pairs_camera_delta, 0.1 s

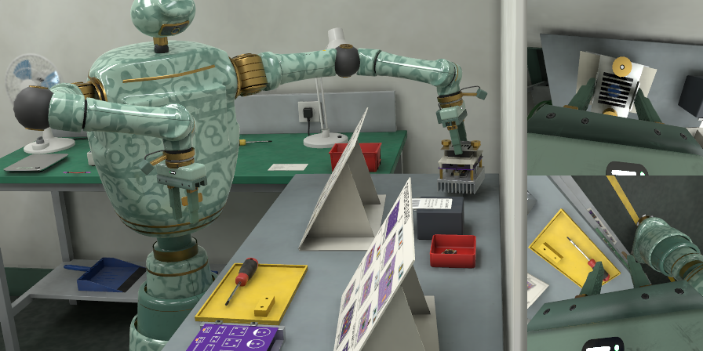R -173 89 1779, 7 96 29, -76 -13 63, 42. L 554 -82 2250, 26 94 20, -42 30 -86, 66. Base. Camera 754, -8 -95 -29

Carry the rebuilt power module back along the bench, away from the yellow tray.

R: position x=-1 y=+0 z=+0 rotation rx=+0.0 ry=+0.0 rz=-0.1 | L: position x=+0 y=+15 z=+3 rotation rx=+0.2 ry=+0.1 rz=+0.1 grip=-10 | base forward=+0 left=+0 turn_left=+0.0
